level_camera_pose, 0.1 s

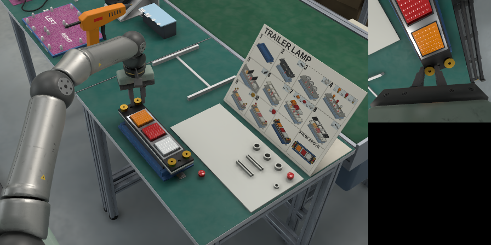R -145 1009 1122, 0 100 0, -96 0 -29, 25. Base. Camera 1089, 1 70 71, 100 -1 0
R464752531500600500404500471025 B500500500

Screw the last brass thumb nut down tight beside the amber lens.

R464753531500600500404500471040
